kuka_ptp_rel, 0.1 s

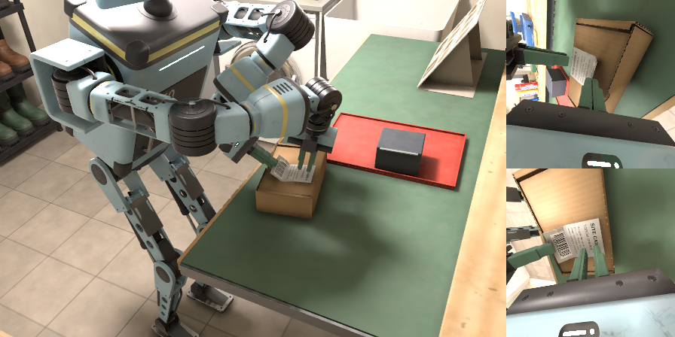R joints 111 1 -92 67 98 -92 -42, 498 40 934, -18 -2 -98, 93 32 -18, 12. L joints 128 -9 -124 121 57 -100 65, 407 25 917, 76 27 -59, -56 -19 -81, 0. Torso joints 435. Base. Camera 995 -837 1662, -49 64 -59, 82 57 -5

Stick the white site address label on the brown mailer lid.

R: PTP_REL {A1 -0.54, A2 -1.20, A3 -0.85, A4 -0.76, A5 -0.48, A6 0.11, A7 0.47}
